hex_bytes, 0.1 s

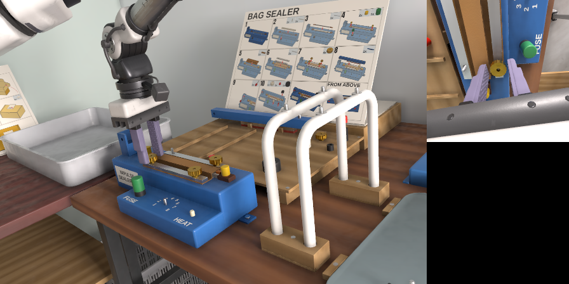R -167 264 732, 0 100 0, -59 0 -81, 31. Base. Camera 328, -5 33 94, 99 15 0

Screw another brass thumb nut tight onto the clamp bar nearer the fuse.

8017FD80C8017FF705A86800800800
